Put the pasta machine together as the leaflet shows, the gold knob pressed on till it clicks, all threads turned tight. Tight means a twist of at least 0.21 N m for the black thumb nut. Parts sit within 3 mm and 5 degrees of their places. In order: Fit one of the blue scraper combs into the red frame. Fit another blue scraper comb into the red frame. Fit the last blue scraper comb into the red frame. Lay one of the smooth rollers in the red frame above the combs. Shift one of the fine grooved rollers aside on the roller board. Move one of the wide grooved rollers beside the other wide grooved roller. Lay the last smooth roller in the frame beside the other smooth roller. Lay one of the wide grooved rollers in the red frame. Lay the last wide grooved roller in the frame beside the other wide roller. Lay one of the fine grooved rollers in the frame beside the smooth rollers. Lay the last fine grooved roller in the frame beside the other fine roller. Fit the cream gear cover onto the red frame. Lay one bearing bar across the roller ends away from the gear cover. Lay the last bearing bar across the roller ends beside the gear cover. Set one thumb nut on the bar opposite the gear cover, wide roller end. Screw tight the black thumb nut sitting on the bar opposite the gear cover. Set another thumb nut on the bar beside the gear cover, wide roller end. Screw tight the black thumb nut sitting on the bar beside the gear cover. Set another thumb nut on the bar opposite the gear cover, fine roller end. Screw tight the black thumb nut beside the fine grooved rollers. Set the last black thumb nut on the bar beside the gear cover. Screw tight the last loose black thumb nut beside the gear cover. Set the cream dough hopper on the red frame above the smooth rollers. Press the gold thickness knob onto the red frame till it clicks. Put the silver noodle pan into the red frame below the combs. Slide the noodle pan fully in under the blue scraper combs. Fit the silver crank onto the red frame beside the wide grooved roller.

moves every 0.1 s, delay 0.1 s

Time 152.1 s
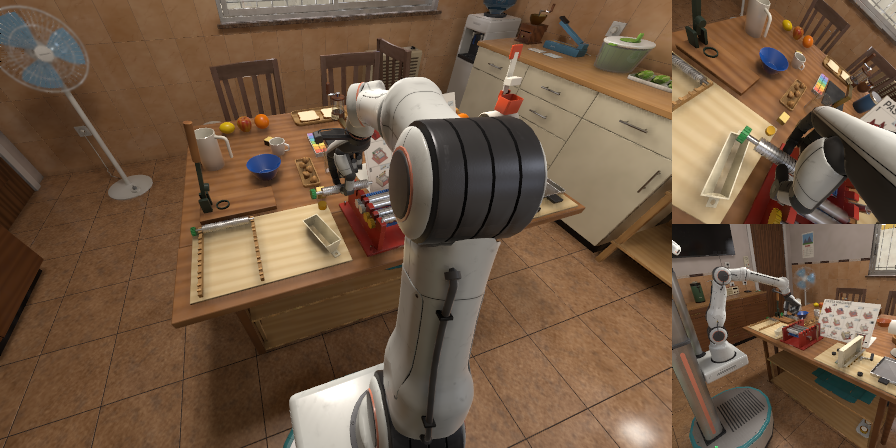C546 R516632417507596474467527590008t524546654i526587656m509564589r486560580l469559572e530537302 E482546

R544502525497500498500
R544502525497499498500
R542502523497499498500
R533501518498500498500
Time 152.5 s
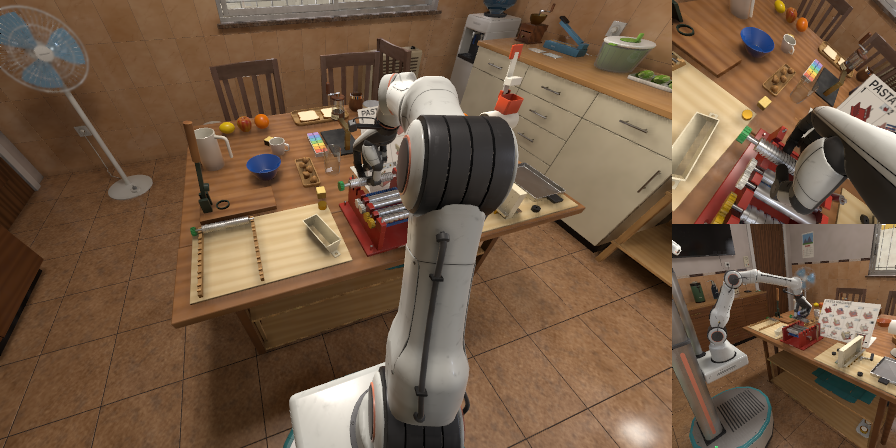C546 R533633426509595469466532589008t524546654i526587656m509564589r486560580l469559572e535543316 E482546

R523500512
R511499505500500499500
hold
hold
